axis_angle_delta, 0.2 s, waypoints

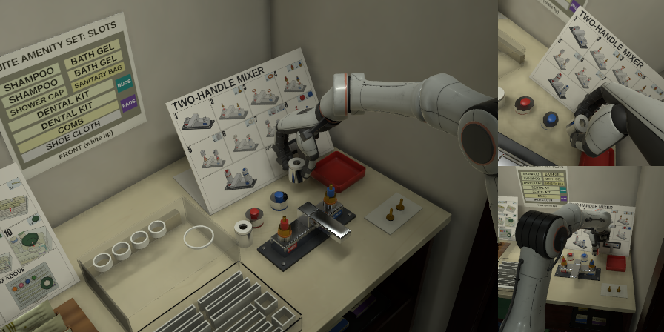R 736 -131 90, -2 1 -100, 100 2 -2, 35, tips 21 38 176, 34 94 178, 9 94 178, -14 61 80, -31 60 72. Base. Camera -11 595 964, 61 -47 -64, -64 -76 -6

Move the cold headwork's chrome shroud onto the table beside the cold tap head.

position: 0.0 0.0 -3.3; rotation: -0.09 -0.97 -0.23 0.6; gripper: 2.0; thumb: 0.1 1.7 -0.4; index: -0.1 -0.9 -0.2; middle: 0.0 -0.7 -0.2; ring: 0.0 0.0 0.0; little: 0.1 -0.1 0.0
base: 0.0 0.0 0.0
